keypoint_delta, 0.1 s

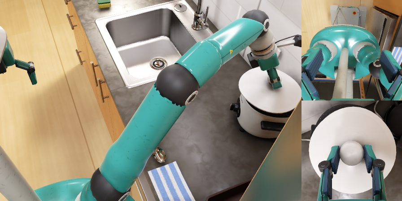R 379 679 644, 49 87 1, 3 -1 -100, 42. L -346 562 501, 0 100 0, 93 0 38, 96. Camera 906, 0 77 63, 100 0 0

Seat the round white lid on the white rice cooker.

R518504508502498487502499514 L499500499
